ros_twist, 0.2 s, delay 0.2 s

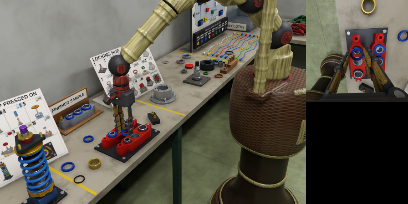R 273 675 112, 0 1 -100, 97 25 0, 40. Base. Camera -621 1229 799, 69 -54 -48, -64 -77 -5

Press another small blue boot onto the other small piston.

twist: {linear: {x: -0.003, y: 0.001, z: -0.011}, angular: {x: 0.00, y: 0.00, z: 0.00}}
gripper: {position: 0.034}
cmd_vel: {linear: {x: 0.000, y: 0.000}, angular: {z: 0.00}}
